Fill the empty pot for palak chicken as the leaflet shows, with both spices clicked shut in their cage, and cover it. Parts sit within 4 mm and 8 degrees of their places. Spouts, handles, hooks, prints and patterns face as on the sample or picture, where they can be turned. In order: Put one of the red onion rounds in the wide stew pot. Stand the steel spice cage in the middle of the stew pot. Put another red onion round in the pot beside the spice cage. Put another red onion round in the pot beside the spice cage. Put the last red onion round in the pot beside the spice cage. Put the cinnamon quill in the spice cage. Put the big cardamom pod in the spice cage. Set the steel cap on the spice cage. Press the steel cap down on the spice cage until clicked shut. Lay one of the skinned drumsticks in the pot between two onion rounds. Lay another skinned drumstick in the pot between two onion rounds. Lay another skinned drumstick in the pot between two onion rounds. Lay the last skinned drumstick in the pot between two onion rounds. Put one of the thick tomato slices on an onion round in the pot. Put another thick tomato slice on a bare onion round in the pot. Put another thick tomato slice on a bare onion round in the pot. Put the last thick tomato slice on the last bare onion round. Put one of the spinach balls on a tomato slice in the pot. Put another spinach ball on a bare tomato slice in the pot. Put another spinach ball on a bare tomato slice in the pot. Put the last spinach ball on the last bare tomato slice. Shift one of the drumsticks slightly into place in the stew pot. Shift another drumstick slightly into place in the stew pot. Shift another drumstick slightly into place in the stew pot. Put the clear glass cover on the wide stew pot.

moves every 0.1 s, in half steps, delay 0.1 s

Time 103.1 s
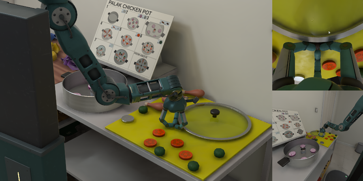C527 R543743639500600500470500405010t500485636i513508636m492505635e475681602

R496496500t500500499
R496492500t500501500
R497490501t500501500
R498488499m497502501
R498492499m496502501
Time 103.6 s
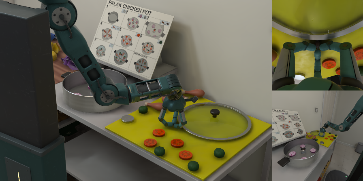C527 R542742638500600500470500405009t500486636i513507636m492505635e474682602

hold
hold
hold
R506500501t500497500i502501500m497502500
R511502505t500495500i504502500m495503500
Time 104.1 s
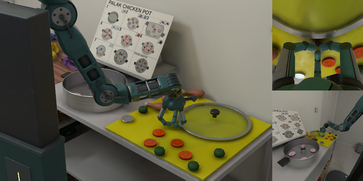C527 R542741638500600500470500405012t500486636i513507636m488507636e474682602

R510506503
R504510500t500498501
R503508499
R500506500
R500506500
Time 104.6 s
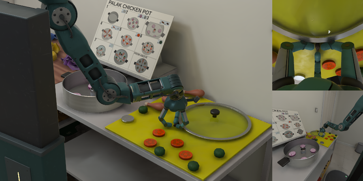C527 R544742639500600500470500405022t500481637i516509636m483510636e476681602

R500506500i500500501
R500504500
hold
Rt500505500i496498500m504498500
hold
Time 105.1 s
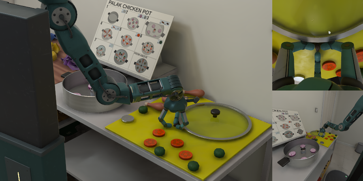C527 R544743639501600500470500405021t500481636i516509636m483510636e476681602

Rt500505500i496497500m504498500
Rt500499500i499500500m501500500
Rt500501498i497498497m502499498
Rt500502498i496498497m503498498
Rt500503498m503498498
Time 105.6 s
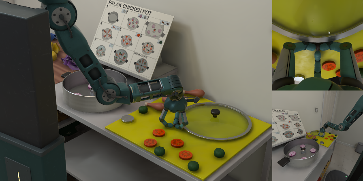C527 R544743639500600500470500405014t500485636i513508636m487508636e476681602

hold
hold
hold
R500496500
R500492500
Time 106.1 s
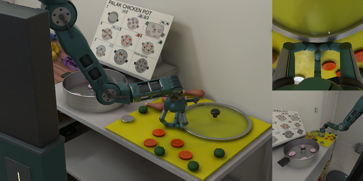C527 R544743639500600500470500405011t500486635i512507635m489506634e476681602

R497488501
R497486501
R498490499
hold
hold
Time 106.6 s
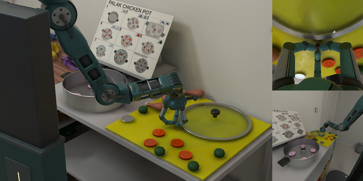C527 R544740639500600500470500405010t500486635i513507635m490506634e475681602

hold
R481498512
R457496525
R439492535
R428492541
R436494536
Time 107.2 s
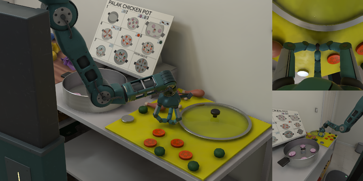C527 R536739643500600500470500405010t500486635i513507635m490506634e469684602

R454494526
R477498514
hold
hold
hold
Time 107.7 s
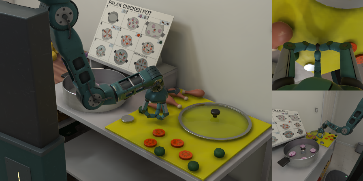C527 R525738649500600500470500405010t500486635i513507635m490506634e461686602

R500484500
R496466502500496500500
R481450516500484500500
R462444531500468500500
R445456548499456502500
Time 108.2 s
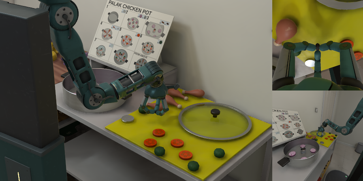C527 R523732651500600500475500403010t500486635i513507635m490506634e461686603

R430472561499448502500
R423482568502442501500
R423486568502440501500i497497499
R425488566499438502500
R423488565499436502500
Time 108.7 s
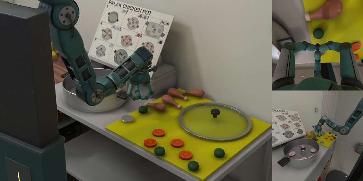C527 R505724667501600500525500403010t500486635i512507636m490506634e461685609

R423488568502436501500t500503499i497497498m501499500
R423488568502438501500
R423488568499440502500
R423486568499440502500
R423486565502442501500i497497497
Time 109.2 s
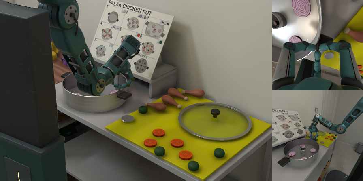C527 R483720685501600500576499435010t500486636i512507636m490506634e461681622

R423488565502446501500i497497497
R426488565499450502500i497497497
R430488561499456502500i497497497
R446490547502468501500i497497497
R464494532502480501500i497497497
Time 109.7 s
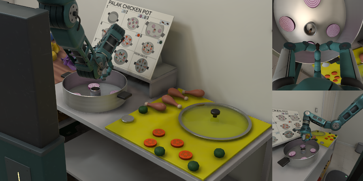C527 R462717703500600499598500479010t500486636i512507636m490505634e457672639

R483496516i497496498
Ri497496498
R501500498i497496498
R501500498500500500500i497496498
Ri497496497m501499499
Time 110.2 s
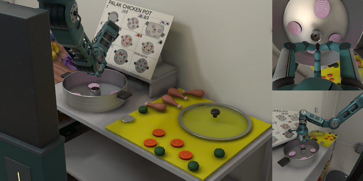C527 R458716708500600500599500488010t500486636i512507636m490505634e456670644

Ri497496497
Ri497496497
Ri497496498m500500499
R500504500i497496498
R500518500i497496497m499500500
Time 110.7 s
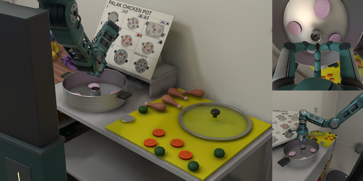C527 R458716708500600500599500489009t500486636i512507636m491505634e456670644

R500534500i497496497m500500501
R500550500i497496497
R499560502i497496497
R499552502i497496497
R500536500i497496497
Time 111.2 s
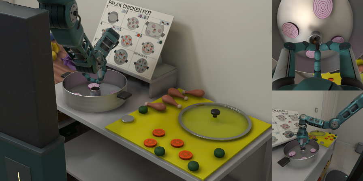C527 R457727708500600500599500488009t500486636i512507636m491505634e456670643

R500524500i497496497m500500499
R500516500t500502499i498497498
R500508500t500501500i499499500m501500500
Rt500499500i501500500m500500501
Ri501501500m499501501
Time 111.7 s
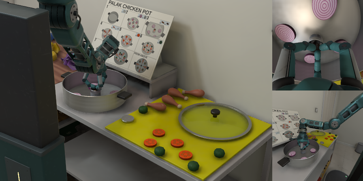C527 R457733708500600500599500489010t500486636i512507637m491505634e456670643

Rt500498499i502501499m497501500
Rt500497500i503502500m497502500
Rt500496500i504502500m495503501
Rm495503501
Rm496502501
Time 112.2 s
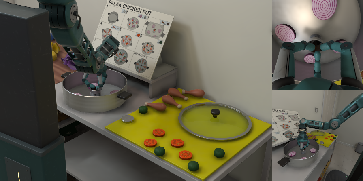C527 R457733708500600500599500488017t500482636i515509636m488507635e456670643

Rm498501501
Rm499501501
hold
hold
hold
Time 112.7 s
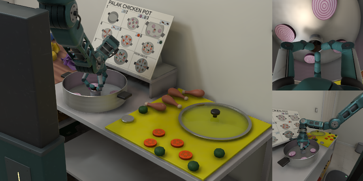C527 R457733708500600500599500488022t500481636i517510636m484509636e456670643

hold
R500488500
R500474500
R500460500
R500452500
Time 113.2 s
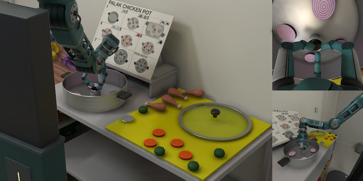C527 R457730708500600500599500488022t500481636i517510636m484509636e456670643

R500456500
R500468500
R500482500
hold
hold
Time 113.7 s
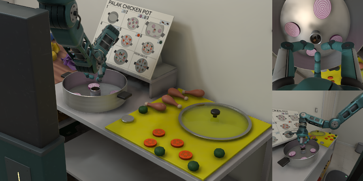C527 R457721708500600500599500488022t500481636i517510636m484509636e456670643

hold
Rt500497503i502501503m497501503
Rt500485511i514508512m486508512
Rt500464517i534520518m466520518
Rt500449514i548528513m452528513
Rt500453505i542524504m457525504
Rt500471499
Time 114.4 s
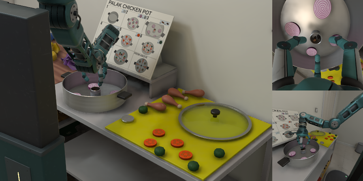C527 R457721708500600500599500488092t500446654i548528655m453527655e456670643

Rt500486497i510506497
hold
hold
hold
R509496485500504500500t500511500i495497500m505497500
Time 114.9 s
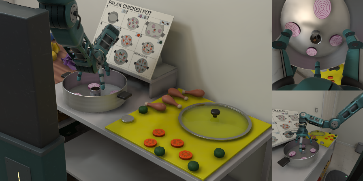C527 R457721708500600500599500488148t500416652i573542653m427542653e456670643

R522490467502510501500t500514501i490494500m510494500
R536482445507518500500t500512500i490494500m510494500
R546478428511524497500t500507500i490495500m509495500
R552478419511530497500t500505500i490494500m509495500
R551480416511534497500t500504500i490494500m509495500
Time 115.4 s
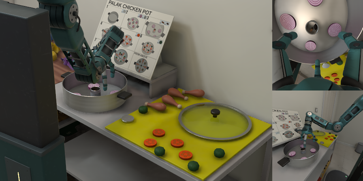C527 R463718699501600504598500478127t500429653i562536653m437536653e457678631

R553486417508536498500t500505500i490494500m509495500
R554490418503538499500t500506500i490494500m509495500
R554496418499540502500t500508500i490494500m509495500
R554502418496542502500t500508500i490494500m509495500
R553512420492544505500t500508500i490494500m510494500
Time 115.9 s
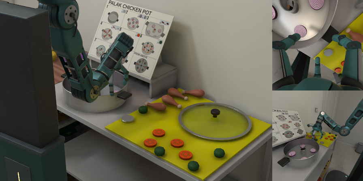C527 R480713674504599510583502444097t500439653i546526653m452528653e456686611

R551524423489544507500t500508500i496497500m510494500
R547540430489542507500t500508500i496498500m504497500
R540550442490536505500t500510500m504498500
R527548460493526503500t500501499i497498499m503498499
R513536478497514501500t500505499i491495498m510494498
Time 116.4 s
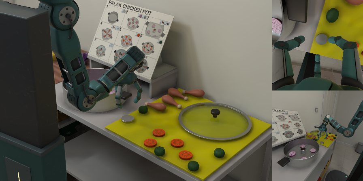C527 R493722654500600501554501416073t500452653i537521653m462522653e453688601

R506518490498506499500t500504500i499500500m501500500
Rt500505500i496498500m504498500
Ri504502501m496502501
R499500502t500501500
hold
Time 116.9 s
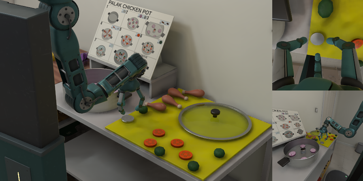C527 R495726651500600500548500412062t500458652i533519652m468519652e452688599

Rm498501500
hold
hold
R500520500
R500540500
R498548499
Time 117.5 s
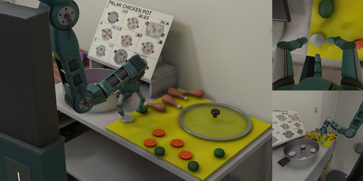C527 R495728651500600500548500412066t500458652i536521653m464521653e451688599

R498544499
R500534500
R500522500
R500512500
hold
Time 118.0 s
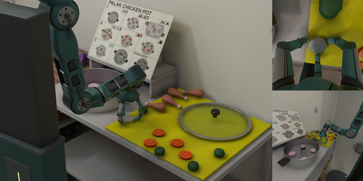C527 R495739651500600500548500412066t500458652i536521652m464521653e450689598

hold
Rt500502500i498499500m503499500
Rt500508500i493496500m507496500
Rt500506500i496498500m504497500
Rt500504499i493496498m507496498
Rt500510498i486492496m515491496
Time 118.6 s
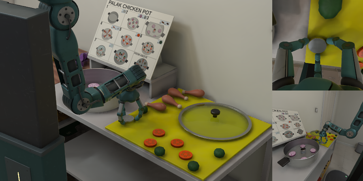C527 R495739651500600500548500412057t500464652i532518652m467519652e450689598

Rt500516495i479488492m521488492
Rm519489493
hold
R500500500500500500500
hold
hold
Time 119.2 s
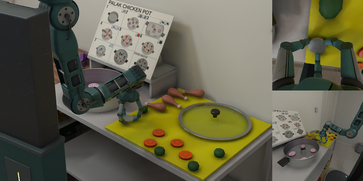C527 R495739651500600500548500412049t500466652i528516651m471516651e450689598

R500486500
R499468502
R496444507500498500500
R489428514500494500500
R476428535500484500500
